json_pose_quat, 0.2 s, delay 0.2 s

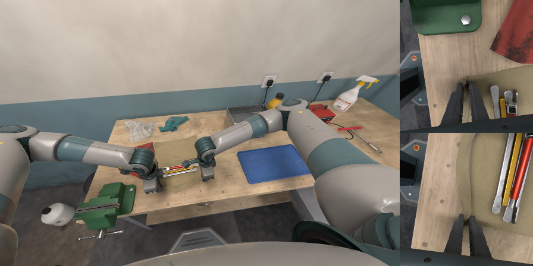R 412 -73 914, 0 0 -100, 100 9 0, 12. L 391 153 914, -1 0 -100, 100 8 -1, 13. Base. Head -8 48. Camera 132 -11 1578, 66 -9 -75, -14 -99 0
{"right": {"position": [0.412, -0.073, 0.914], "rotation": [0.002, -0.675, -0.738, 0.000], "gripper": 0.012}, "left": {"position": [0.391, 0.153, 0.914], "rotation": [0.003, -0.677, -0.736, 0.002], "gripper": 0.013}, "base": [0.000, 0.000, 0.000], "head": [-0.140, 0.839]}

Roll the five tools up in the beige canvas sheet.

{"right": {"position": [0.418, -0.073, 0.910], "rotation": [0.002, -0.674, -0.739, 0.000], "gripper": 0.004}, "left": {"position": [0.397, 0.155, 0.910], "rotation": [0.001, -0.678, -0.735, 0.000], "gripper": 0.006}}
